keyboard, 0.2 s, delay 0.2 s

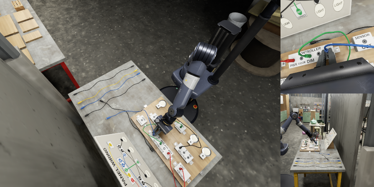R 122 942 243, -46 82 -35, -60 0 80, 11. Base. Camera 1008, 2 87 50, 100 -3 0

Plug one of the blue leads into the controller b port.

> f4 x11
